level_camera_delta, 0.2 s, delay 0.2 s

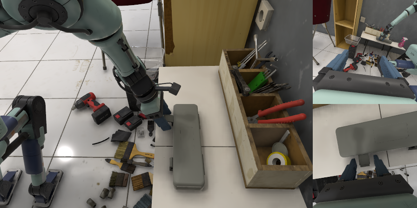R 0 553 426, 38 92 -2, -5 0 -100, 51. L -708 386 727, 98 20 -3, -1 -9 -100, 94. Camera 933, -4 74 67, 100 6 0

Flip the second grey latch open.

R463497481498501472500
